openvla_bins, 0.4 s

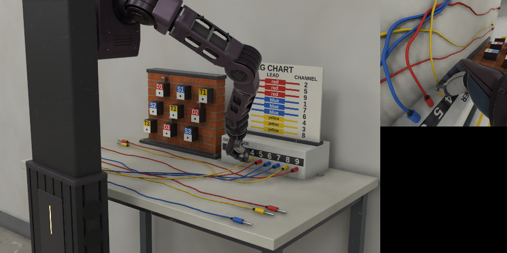R 189 114 1900, 65 63 43, -70 27 66, 0, tips 16 31 105, 14 44 105, 6 38 52, -9 35 47, -18 35 43. Base. Camera 561, 0 -98 -22

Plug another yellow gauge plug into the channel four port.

120 130 122 128 128 128 0 127 118 132 126 139 133 128 127 131 128 128 129 128 127 130 128 128 128
